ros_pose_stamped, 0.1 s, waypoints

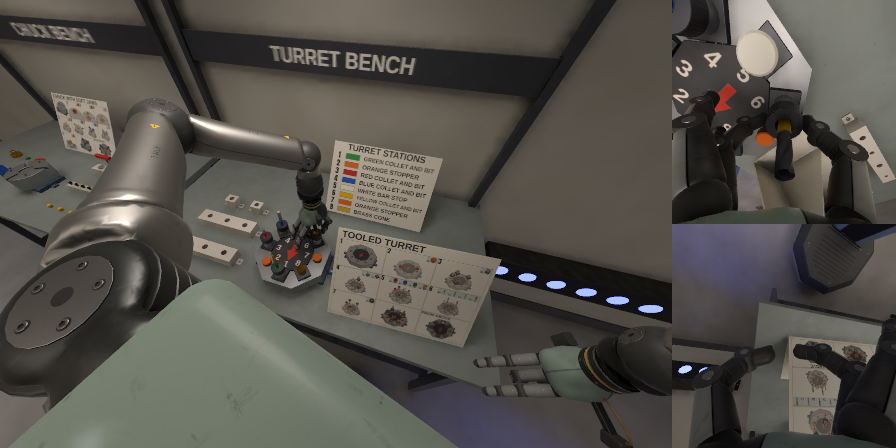R 372 -263 202, -3 5 -100, -51 86 6, 18, tips 0 -19 129, 23 102 129, 0 17 131, -23 102 129. L 491 364 122, 1 0 -100, 87 -49 1, 35, tips 0 27 145, 23 -78 145, 0 -25 146, -23 -79 145. Base. Head 32 50. Camera 121 42 754, 54 34 -77, 54 -84 0
right_pose: {position: {x: 0.3722, y: -0.2632, z: 0.2022}, orientation: {x: 0.264, y: -0.964, z: -0.030, w: 0.007}}
right_gripper: {position: 0.0185}
right_thumb: {thumb_x: 0.0000, thumb_y: -0.0187, thumb_z: 0.1287}
right_index: {index_x: 0.0230, index_y: 0.1023, index_z: 0.1292}
right_middle: {middle_x: 0.0000, middle_y: 0.0175, middle_z: 0.1307}
right_ring: {ring_x: -0.0230, ring_y: 0.1025, ring_z: 0.1291}
left_pose: {position: {x: 0.4906, y: 0.3635, z: 0.1217}, orientation: {x: 0.864, y: 0.504, z: 0.003, w: 0.002}}
left_gripper: {position: 0.0348}
left_thumb: {thumb_x: 0.0000, thumb_y: 0.0275, thumb_z: 0.1447}
left_index: {index_x: 0.0230, index_y: -0.0781, index_z: 0.1448}
left_middle: {middle_x: 0.0000, middle_y: -0.0250, middle_z: 0.1462}
left_ring: {ring_x: -0.0230, ring_y: -0.0788, ring_z: 0.1448}
base: {forward: 0.0000, left: 0.0000, turn_left: 0.000}
head: {pan: 0.566, tilt: 0.873}

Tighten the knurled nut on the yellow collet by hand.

right_pose: {position: {x: 0.3719, y: -0.2639, z: 0.2019}, orientation: {x: 0.269, y: -0.963, z: -0.025, w: 0.004}}
right_gripper: {position: 0.0182}
right_thumb: {thumb_x: 0.0000, thumb_y: -0.0191, thumb_z: 0.1287}
right_index: {index_x: 0.0230, index_y: 0.1023, index_z: 0.1291}
right_middle: {middle_x: 0.0000, middle_y: 0.0184, middle_z: 0.1307}
right_ring: {ring_x: -0.0230, ring_y: 0.1025, ring_z: 0.1290}
left_pose: {position: {x: 0.4894, y: 0.3635, z: 0.1228}, orientation: {x: 0.956, y: 0.292, z: 0.002, w: 0.002}}
left_gripper: {position: 0.0197}
left_thumb: {thumb_x: 0.0000, thumb_y: 0.0058, thumb_z: 0.1364}
left_index: {index_x: 0.0230, index_y: -0.0784, index_z: 0.1446}
left_middle: {middle_x: 0.0000, middle_y: 0.0060, middle_z: 0.1332}
left_ring: {ring_x: -0.0230, ring_y: -0.0784, ring_z: 0.1448}
head: {pan: 0.552, tilt: 0.872}
